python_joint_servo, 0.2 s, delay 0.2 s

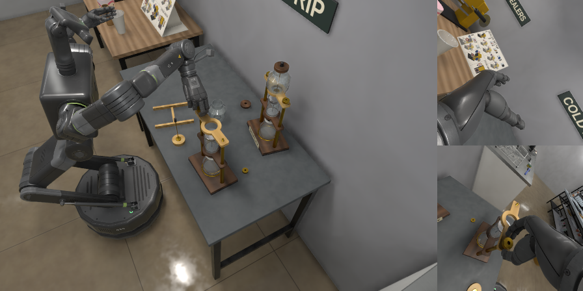R joints 144 26 -121 89 99 -108 124, 523 -231 330, 0 0 -100, 21 -98 0, 33, tips 15 22 124, 24 71 125, 6 70 125, -10 40 62, -22 40 55. L joints -6 22 110 143 91 -79 87, 200 492 368, 95 -30 12, -31 -95 7, 96, tips 15 12 123, 21 -106 124, 4 -106 125, -13 -107 122, -28 -104 102. Torso joints 181. Base. Camera 402 -1025 1138, 14 59 -79, 97 -23 0
right.servo_j([2.521, 0.462, -2.110, 1.549, 1.736, -1.877, 2.161])
right.gripper.move(0.033)
right.move_thumb(0.015, 0.022, 0.124)
right.move_index(0.024, 0.071, 0.125)
right.move_middle(0.006, 0.070, 0.125)
right.move_ring(-0.010, 0.040, 0.062)
right.move_little(-0.022, 0.040, 0.055)
left.servo_j([-0.112, 0.387, 1.914, 2.500, 1.590, -1.385, 1.510])
left.gripper.move(0.096)
left.move_thumb(0.015, 0.012, 0.123)
left.move_index(0.021, -0.106, 0.124)
left.move_middle(0.004, -0.106, 0.125)
left.move_ring(-0.013, -0.107, 0.122)
left.move_little(-0.028, -0.104, 0.102)
torso.move(0.181)
base.move(0.000, 0.000, 0.000)

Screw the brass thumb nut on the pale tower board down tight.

right.servo_j([2.569, 0.754, -2.022, 1.842, 1.522, -1.499, 1.465])
right.move_index(0.024, 0.070, 0.125)
right.move_middle(0.006, 0.071, 0.125)
right.move_ring(-0.010, 0.040, 0.065)
right.move_little(-0.021, 0.039, 0.059)
left.servo_j([-0.114, 0.392, 1.917, 2.499, 1.592, -1.385, 1.515])
torso.move(0.179)
